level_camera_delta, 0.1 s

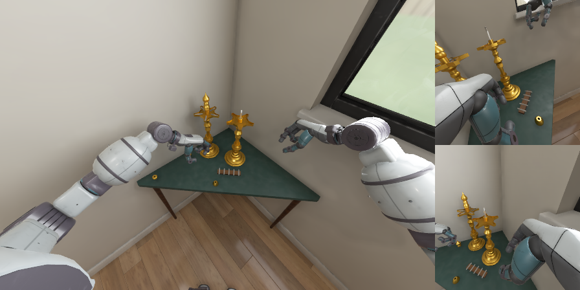R 283 477 433, -51 86 2, -1 -3 100, 19, tips 22 30 153, 23 85 154, 9 54 92. L -88 634 485, 22 96 -16, -78 8 -62, 27, tips 24 -23 136, 25 -86 135, 9 -55 92. Base. Head 6 48. Camera 804, 0 74 67, 100 0 0

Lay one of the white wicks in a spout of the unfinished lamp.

R534511463498493500501t500500500i500500500m500500499 L525526507506516502488t500490498i501507500m500500500 E500500
